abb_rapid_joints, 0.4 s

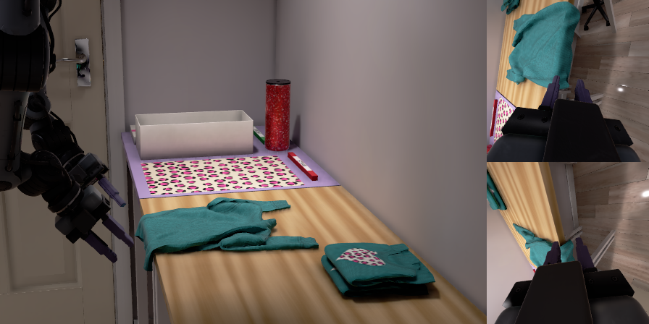R joints -1 16 -109 63 63 -35 144, 127 -66 36, 65 11 -75, -74 -14 -66, 32. L joints -28 28 -62 68 37 13 -36, 87 161 33, 66 -36 -66, -74 -14 -66, 33. Torso joints 786. Base. Camera 298 -1395 595, 5 96 -28, 100 -5 1
T_ROB_R: MoveAbsJ [-1.4,15.6,-109.3,62.6,63.0,-34.6,143.7], vmax, fine, tool0;
T_ROB_R: g_MoveTo 31.9;
T_ROB_L: MoveAbsJ [-28.0,28.3,-62.0,68.3,36.6,13.4,-36.1], vmax, fine, tool0;
T_ROB_L: g_MoveTo 32.5;
Set_torso [785.7];
Set_base [0.0,0.0,0.0];

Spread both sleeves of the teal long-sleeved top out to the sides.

T_ROB_R: MoveAbsJ [4.2,23.3,-112.1,78.7,59.8,-39.5,130.2], vmax, fine, tool0;
T_ROB_R: g_MoveTo 38.9;
T_ROB_L: MoveAbsJ [-33.5,31.3,-57.5,81.8,37.3,1.6,-30.5], vmax, fine, tool0;
T_ROB_L: g_MoveTo 38.5;
Set_base [0.0,0.1,0.0];
